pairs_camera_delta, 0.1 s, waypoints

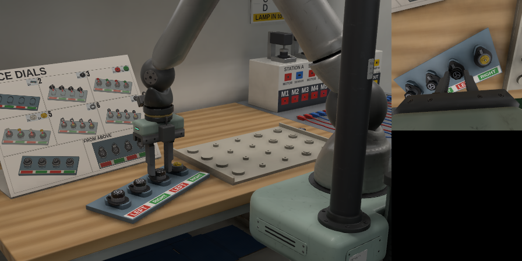R -84 88 1271, 0 95 30, 82 -17 54, 34. Base. Camera 507, 0 -96 -29

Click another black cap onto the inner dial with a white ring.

position x=+0 y=-7 z=-2 rotation rx=-0.2 ry=+0.5 rz=+0.1 | base forward=+0 left=+0 turn_left=+0.0
